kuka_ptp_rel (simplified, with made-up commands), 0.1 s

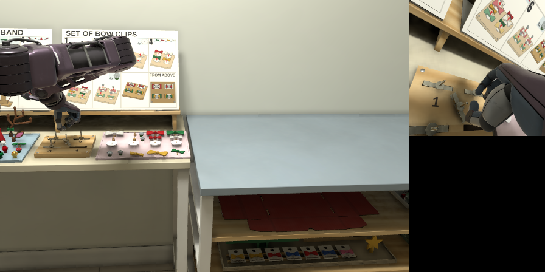R joints 90 21 -117 120 40 -81 116, 443 -5 66, 0 0 -100, 100 -7 0, 6, tips 14 26 90, 15 53 92, 6 36 62, -8 34 55, -18 33 50. Torso joints 613. Base. Camera -618 -817 578, 88 28 -38, 31 -95 3

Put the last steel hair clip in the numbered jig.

PTP_REL {A1 0.19, A2 -0.22, A3 -0.37, A4 -0.14, A5 0.03, A6 0.27, A7 0.28}
